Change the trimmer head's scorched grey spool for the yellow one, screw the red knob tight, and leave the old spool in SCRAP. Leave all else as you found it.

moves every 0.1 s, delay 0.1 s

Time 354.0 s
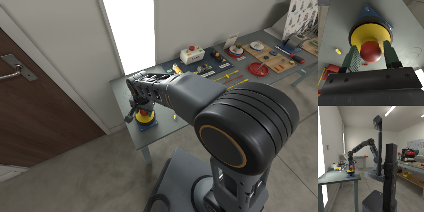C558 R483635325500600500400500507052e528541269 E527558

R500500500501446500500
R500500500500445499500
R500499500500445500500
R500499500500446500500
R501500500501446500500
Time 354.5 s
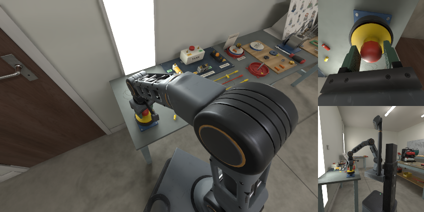C558 R483634325500600500444500417052e528541269 E527558

R501500500501445500500
R501500500500446500500
R500500500500446500500
R500500500500446500500
R500499499501446500500
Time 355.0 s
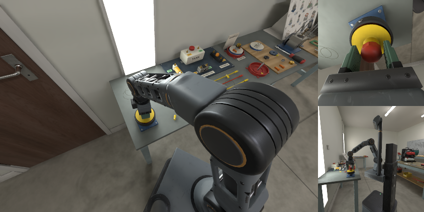C558 R483634325500600500544500410052e528541269 E527558

R500499500501447500500
R500500500500452500460
R500500500500469500460
R500500500500487500460
hold
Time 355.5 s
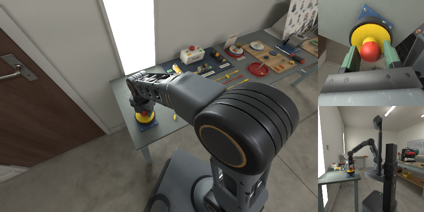C558 R483634325500600500595500468052e528541269 E527558

R500500500500500500460
R501500500500500500460
R501500500500500500490
R501500500500500500490
R501500500500500500490
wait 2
R501500500500524500500
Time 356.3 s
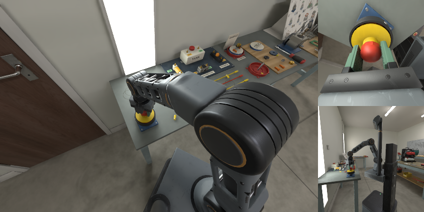C558 R483634325500600500595500469041e528541269 E527558

R501500500500547500500
R501500500500554500500
R501500500500554500500
R500500500499554500500
R500500500499555500500
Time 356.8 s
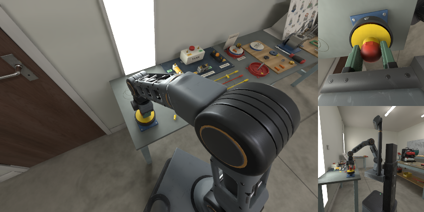C558 R483634325500600500528500404041e528541268 E527558

R500500500500555500500
R500500500499554500500
R500500500499554500500
R500500501499555500500
R500500501499555501500
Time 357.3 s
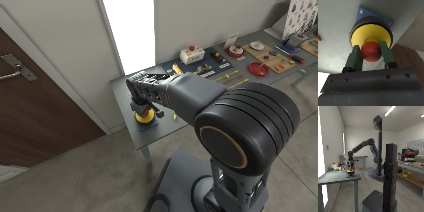C558 R483634325500600500430501428041e528541268 E527558

R500500501499554501500
R501500501499554501500
R501500501499555501500
R501500501500555501500
R501500501500554501500
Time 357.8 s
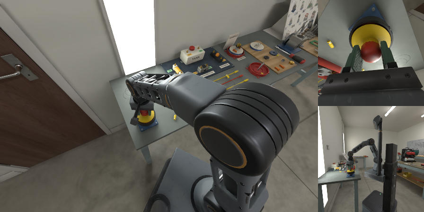C558 R483634325501600500403501525041e528541268 E527558

R501500501500554501500
R501500501500555501500
R501500501500555501500
R501500501500554501500
R502500501500554501500
